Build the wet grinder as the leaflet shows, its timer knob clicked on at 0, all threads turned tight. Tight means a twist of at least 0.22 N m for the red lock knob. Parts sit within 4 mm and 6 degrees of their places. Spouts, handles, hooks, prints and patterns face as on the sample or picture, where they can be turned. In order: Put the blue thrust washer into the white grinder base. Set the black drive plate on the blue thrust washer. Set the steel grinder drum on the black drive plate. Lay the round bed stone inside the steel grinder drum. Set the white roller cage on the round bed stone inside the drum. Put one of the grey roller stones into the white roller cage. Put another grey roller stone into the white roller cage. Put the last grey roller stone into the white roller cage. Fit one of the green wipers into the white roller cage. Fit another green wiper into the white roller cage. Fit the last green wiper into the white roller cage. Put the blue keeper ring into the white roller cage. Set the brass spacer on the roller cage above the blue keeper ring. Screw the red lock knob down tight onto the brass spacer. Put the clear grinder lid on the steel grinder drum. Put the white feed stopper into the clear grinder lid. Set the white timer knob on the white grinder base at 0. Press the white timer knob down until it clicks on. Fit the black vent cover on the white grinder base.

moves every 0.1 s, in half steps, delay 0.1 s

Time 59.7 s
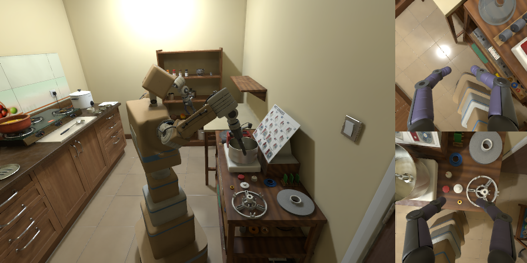C526 R560636468534594503507500400060t500462646i500538647e526553417 L477636616520594528581500441038t500527646i500473646e415557616

B496474546
B496479537
B497484528
B498488519
B499494510
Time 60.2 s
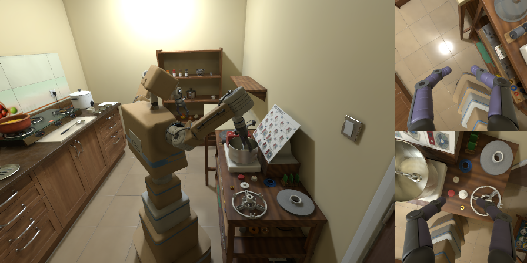C526 R566636475533594507520500402060t500462646i500538647e538553419 L465636611517594530588500452038t500527646i500473646e404556603

hold
hold
hold
hold
hold
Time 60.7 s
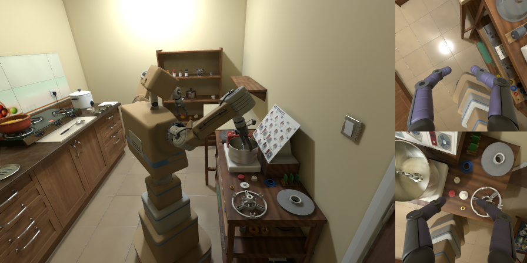C526 R566636475534594507520500402060t500462646i500538647e539553419 L465636611516594530588500453038t500527646i500473646e403556602

R512508489t500494500i500506500
R529522478501502499500
R547538465500504497500
R561548457502506496500
R570556452500508494500e531562471
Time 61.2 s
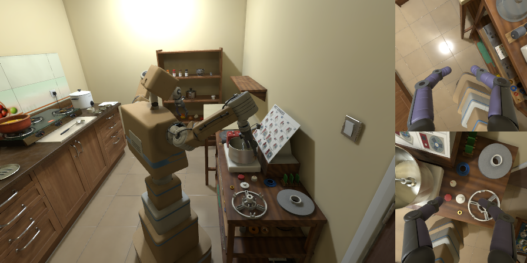C526 R576643469535594507518500402071t500456646i500543647e543560415 L465636611517594530588500453038t500527646i500473646e403556602

R571556450500508494500e529570467
R571556447502508493500e524570470
R574556447500510492500e521572472
R573556449500510492500e517572474
R573558449500510492500e513568479
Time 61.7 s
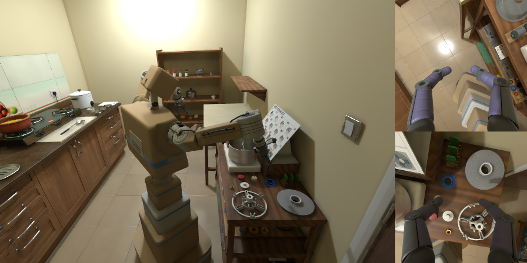C526 R596659456539592504510500400071t500456646i500543647e549578406 L465636610517594530588500453038t500527646i500473646e403556602

R571556450500510492500e509558486
R573556449500510492500e509552495
R574556450502510493500e507550499
R573554452502508493500e507538507
R568552453500506492500e511532517
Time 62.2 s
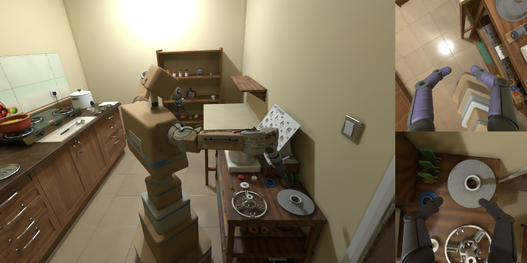C526 R616675443544590500501500400071t500456646i500543647e551591405 L465636610516594530588500453038t500527646i500473646e403556602

R562548458500506492500e510540523 Le506502500
R549536468e508536520
R532522481
R516508491
hold
